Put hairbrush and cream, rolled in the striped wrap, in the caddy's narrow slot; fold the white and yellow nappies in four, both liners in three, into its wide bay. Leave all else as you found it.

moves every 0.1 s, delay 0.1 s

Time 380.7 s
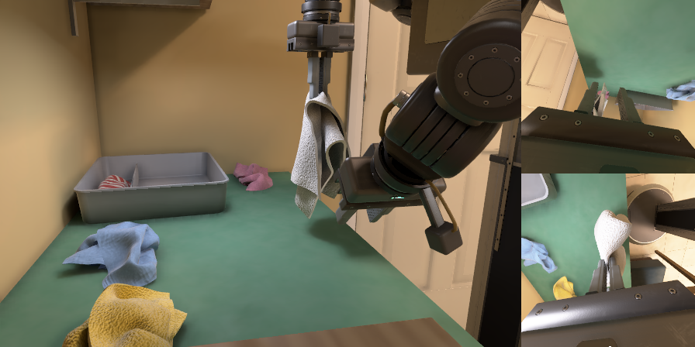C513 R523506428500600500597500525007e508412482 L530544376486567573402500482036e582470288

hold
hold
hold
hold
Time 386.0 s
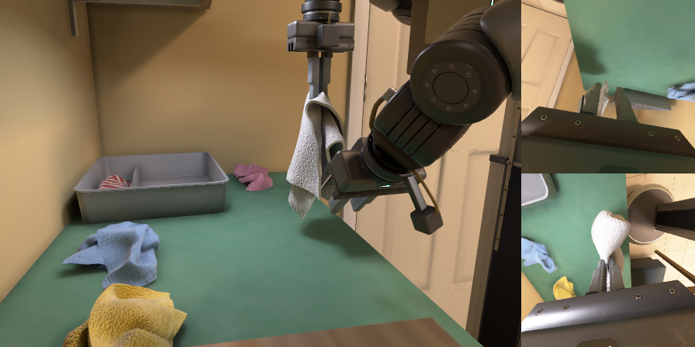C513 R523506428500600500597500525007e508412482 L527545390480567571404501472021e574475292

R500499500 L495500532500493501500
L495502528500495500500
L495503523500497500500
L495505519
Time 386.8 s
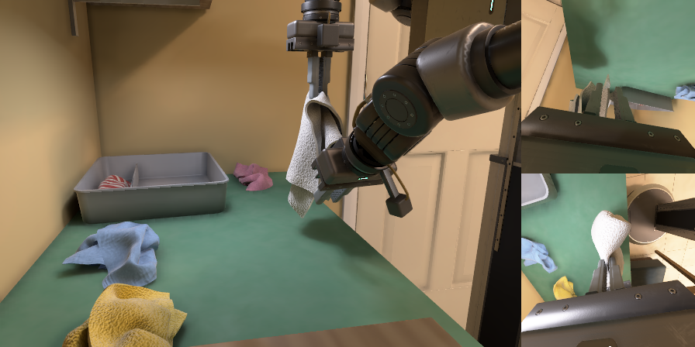C513 R523506427500600500597500525007e508412482 L524548407474567570406500465021e563483302

L496506513
L497505512
L497504508
hold
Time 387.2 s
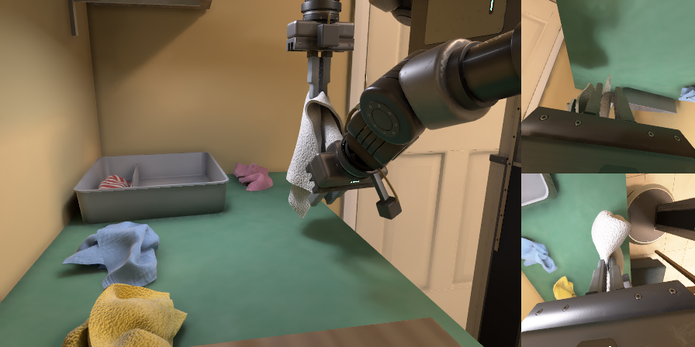C513 R523506428500600500597500525007e508412482 L522550412474567570406500465021e560486306

L499501502
hold
hold
hold
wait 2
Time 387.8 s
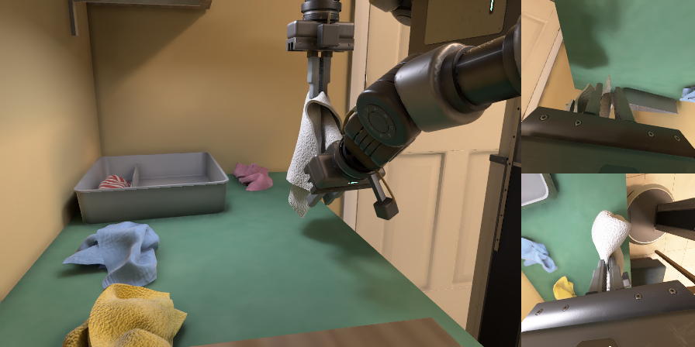C513 R523506427500600500597500525007e508412482 L522550412474567570406500465021e560487306

L501500499500500500489
hold
L500500500
hold
L500499501500500500495
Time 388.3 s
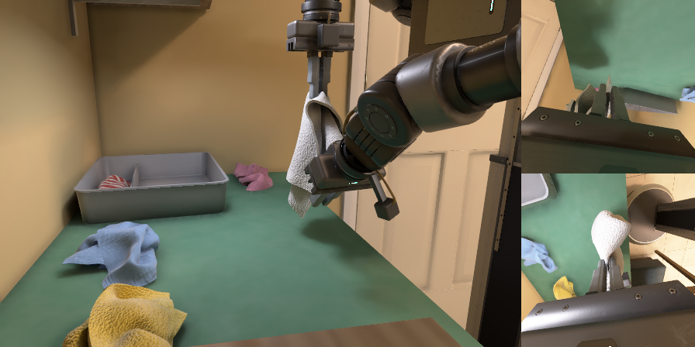C513 R523506427500600500597500525007e508412482 L522550412474567570406500465010e560487306

L500499500500500500495
hold
L500500500
hold
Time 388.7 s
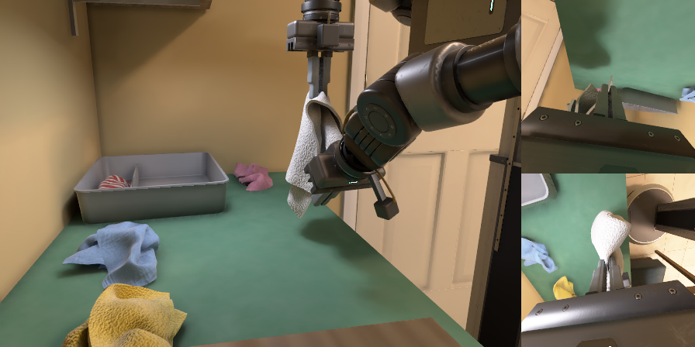C513 R523506427500600500597500525007e508412482 L522550412474567570406500465003e560486306

hold
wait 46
R500501500 L501495496499500500500
L503488491499501500500
R500502500 L505480485498502499500e501477488
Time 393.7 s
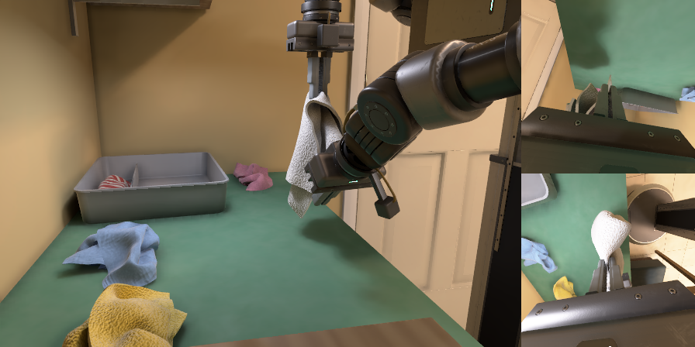C513 R523506427500600500597500525007e508413482 L522548411475567569406500465003e561485305

R501503500 L506475481497503499500
R501504500 L506471479497503499500
R501504501 L507471479497503499500
R500503500 L507470480497503499500
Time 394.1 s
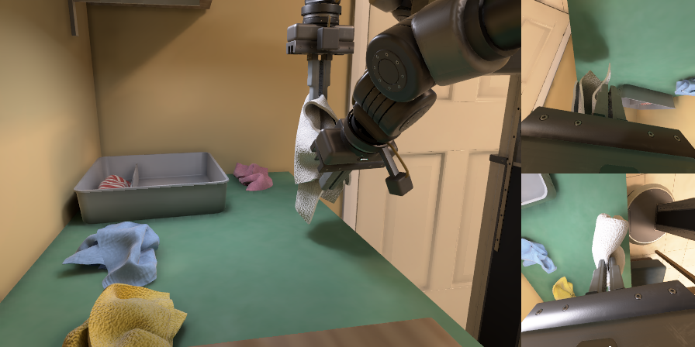C513 R523508427500600500597500525007e507414482 L525538403478570568405500469003e562474299

R500503500 L506469481497503499500
R500504500 L505466485497503499500
R500505501 L505464488497504499500
R500506501 L505461490497504499500e501466494
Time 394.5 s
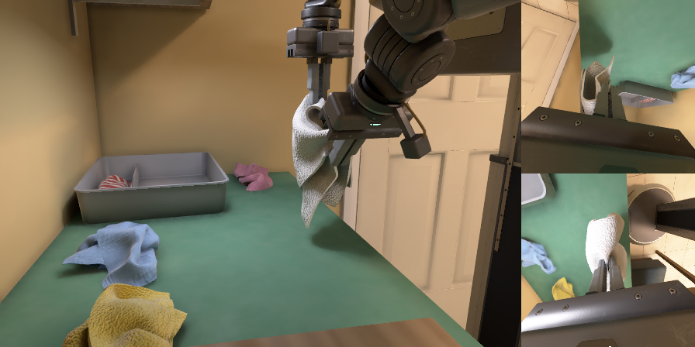C513 R523509427500600500597500525007e507414481 L527527397481573566404500472003e564466295

R501506500 L505461490497504499500e501466496
R501506500 L504461490497503499500e501465496
R501505500500500500503 L504463491497503499500e503469496
R500504501 L503469493497503499500e502475497
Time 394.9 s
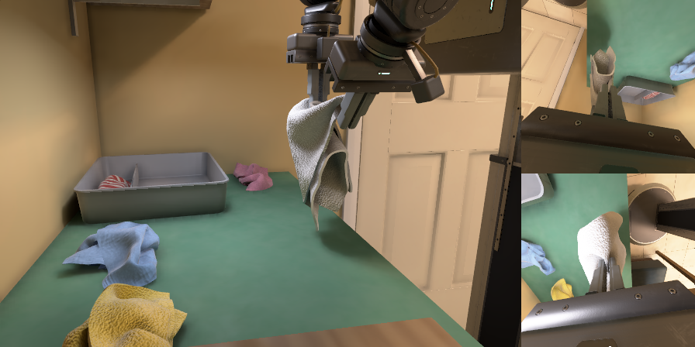C513 R523511427500600500597500525007e507416481 L529512393484576564403500476003e565453293

R500502501500500500512 L503476496498503499500
L502482497
R500500502500500500509 L501484498499502500500
R500500502 L501485497499502500500
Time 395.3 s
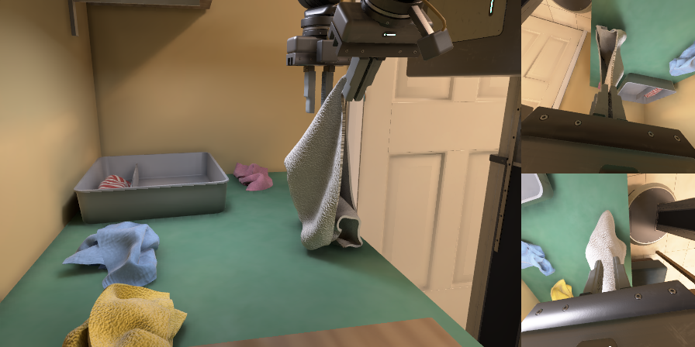C513 R523512428500600500597500525025e506417481 L530503391487577562402500479003e566445293

R499500503 L501483497499502500500
R498502506497501499500 L502479495
R498504509493501498500 L502474493498501500500
R498506513490502498500 L503470491498501499500
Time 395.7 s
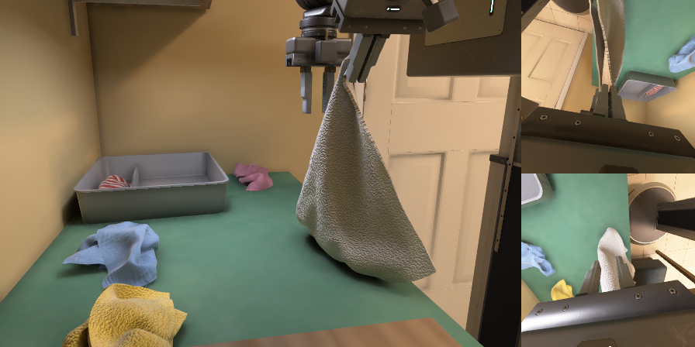C513 R522513430501600496597500524028e505419486 L530494388488578561402500481003e569439292

R498507515488502498503 L503467490497501499500
R498510514487502498500 L503468490497500499500
R499514510487502497500 L503472490497500500500
R500525503485502497497e491536541 L502480492
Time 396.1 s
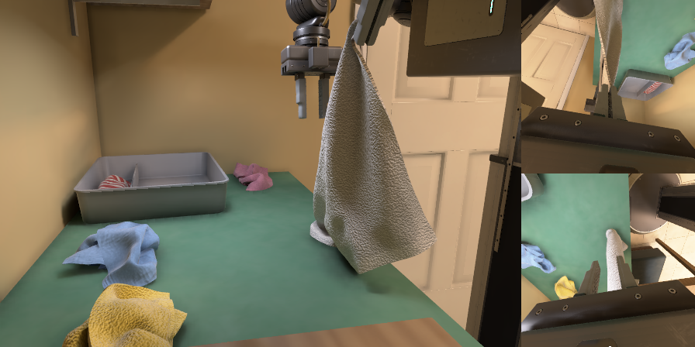C513 R522516434503598482597501522031e502424499 L531483385489581558402500482003e571433291

R501535497483502496496e492550542 L502487492
R501541493481501496500e496559543 L501493494499500499500
R501543492480501496500 L502495495
R501543493480501496500 L501494496
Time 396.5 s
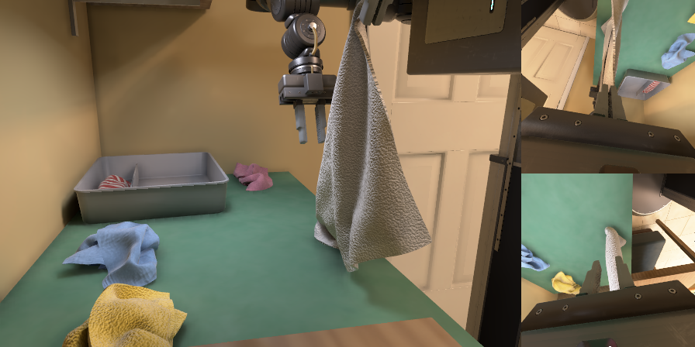C513 R522529433508591460598500520027e499441514 L532479382489581557402500481003e574429291

R502542494481502496497 L502494496
R501535495484502497500 L502495496
R500526495488501498500 L502496497
R499514497493500499500 L501498498499500500500
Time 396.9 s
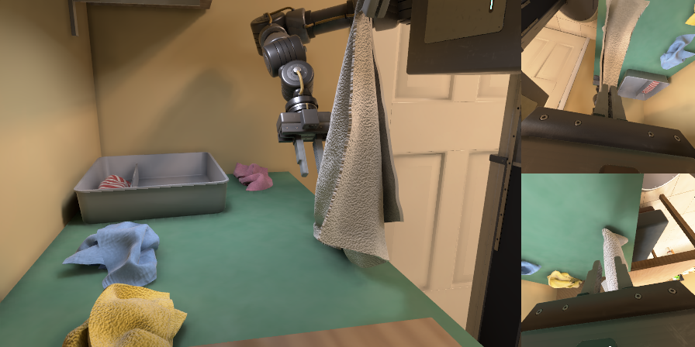C513 R522544431511579440598500518024e503466529 L533477381490582557402500482003e576428290

R500505498
hold
hold
hold
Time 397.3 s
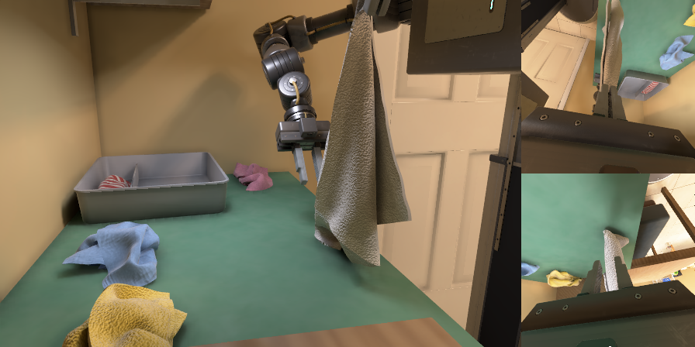C513 R522547430512577437598500518024e506471532 L533476380490582556402500481003e576428290

hold
hold
hold
hold
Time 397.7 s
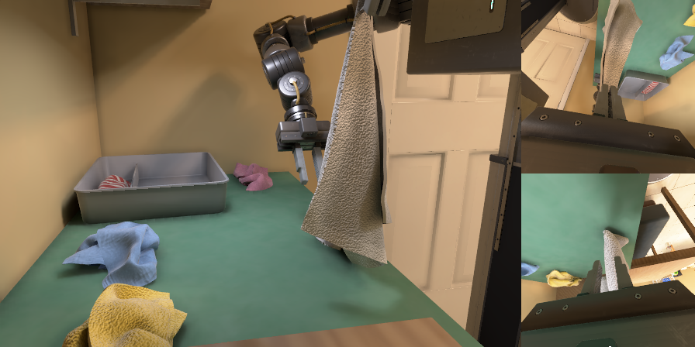C513 R522547430512577437598500518024e506471532 L533476380490582556402500481003e576428290

hold
hold
hold
hold
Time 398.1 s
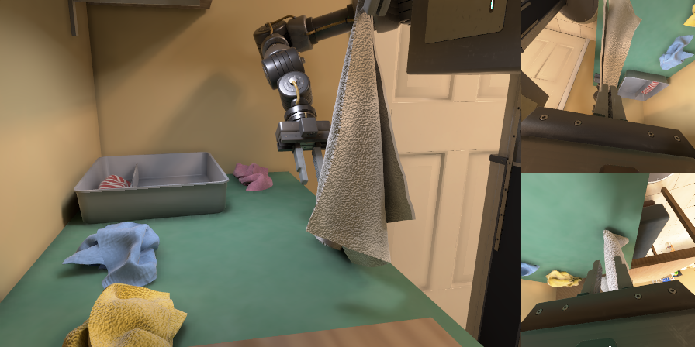C513 R522547430512577437598500518024e506471532 L533476380490582556402500481003e575428290

hold
hold
hold
hold
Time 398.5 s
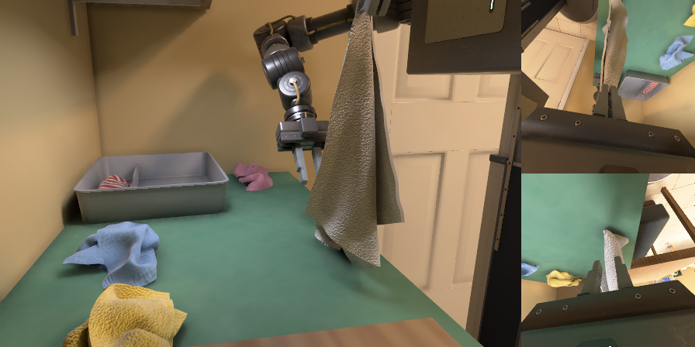C513 R522547430512577437598500518024e506471532 L533476380490582556402500481003e575428290

hold
hold
hold
hold
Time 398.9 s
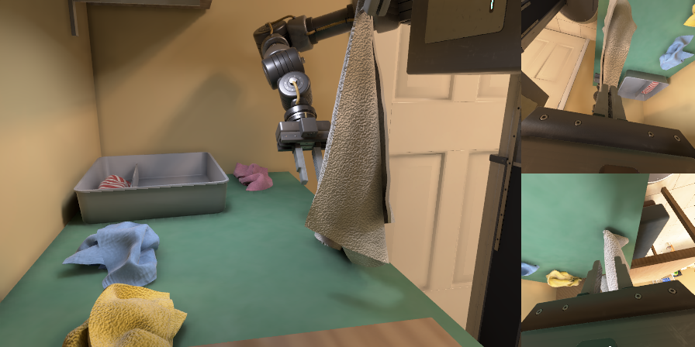C513 R522547430512577437598500518024e506471532 L533476380490582556402500481003e575428290

hold
hold
hold
hold
